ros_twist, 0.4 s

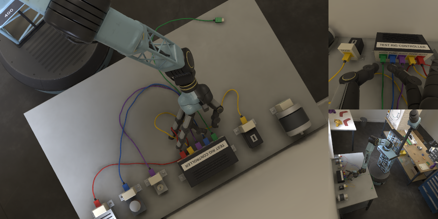R 891 141 62, 77 -22 -59, -28 -96 -1, 21, tips 0 -24 176, 30 124 157, 0 20 178, -30 130 152. Base. Camera 820 -11 1486, -6 6 -100, 72 70 0

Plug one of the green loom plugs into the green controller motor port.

twist: {linear: {x: -0.117, y: 0.122, z: 0.020}, angular: {x: 0.01, y: 0.18, z: 0.47}}
gripper: {position: 0.020}
thumb: {thumb_x: 0.000, thumb_y: 0.003, thumb_z: 0.000}
index: {index_x: 0.000, index_y: 0.000, index_z: 0.000}
middle: {middle_x: 0.000, middle_y: 0.000, middle_z: 0.000}
ring: {ring_x: 0.000, ring_y: -0.009, ring_z: 0.010}
cmd_vel: {linear: {x: 0.000, y: 0.000}, angular: {z: 0.000}}
